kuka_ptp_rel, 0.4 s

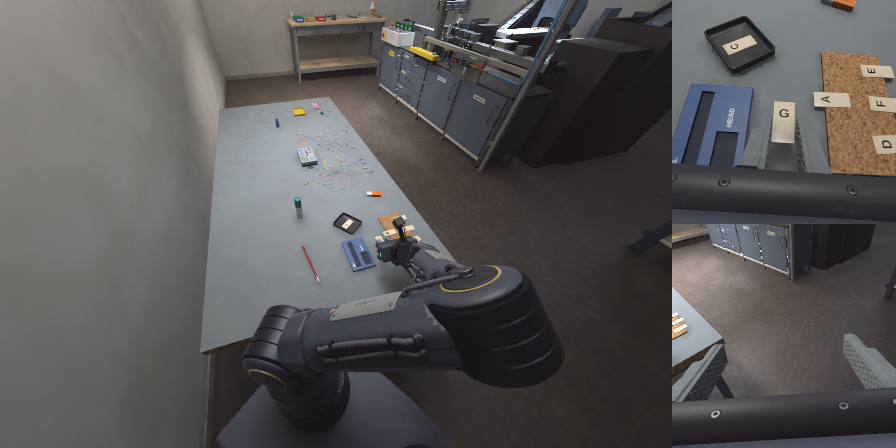R joints 36 -33 -15 133 60 53 73, 323 -334 295, 91 25 -34, 27 -96 2, 110. L joints -64 67 -62 115 141 -22 115, 489 226 55, 43 64 -64, 83 -56 0, 22. Torso joints 497. Camera 32 49 659, 52 43 -74, 64 -77 0

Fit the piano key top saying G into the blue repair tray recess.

R: PTP_REL {A1 0.04, A2 -0.05, A3 0.05, A4 -0.07, A5 -0.06, A6 0.05, A7 0.14}
L: PTP_REL {A1 -1.44, A2 -0.32, A3 0.01, A4 1.55, A5 0.38, A6 -0.03, A7 0.91}
L: GRIP(20.3)
